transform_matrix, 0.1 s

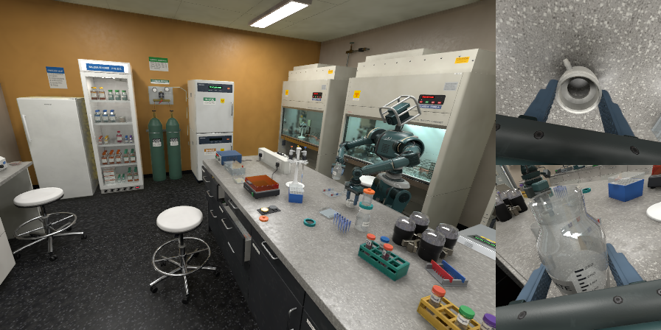R 449 0 997, 40 88 -24, 91 -42 -1, 69. L 490 413 942, 0 1 -100, 35 -94 -1, 56. Base. Camera 1199 1814 1616, 0 -95 -30, -100 -1 4
right matrix: 0.110 0.909 0.402 0.449 0.213 -0.417 0.884 0.000 0.971 -0.012 -0.239 0.997; gripper: 0.069
left matrix: 0.935 0.355 0.002 0.490 0.355 -0.935 0.007 0.413 0.004 -0.006 -1.000 0.942; gripper: 0.056
base: 0.000 0.000 0.000

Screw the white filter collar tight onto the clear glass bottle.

right matrix: 0.109 0.909 0.402 0.448 0.213 -0.417 0.884 -0.001 0.971 -0.010 -0.239 0.998; gripper: 0.059
left matrix: 0.973 0.229 0.003 0.490 0.229 -0.973 0.007 0.406 0.004 -0.006 -1.000 0.980; gripper: 0.048
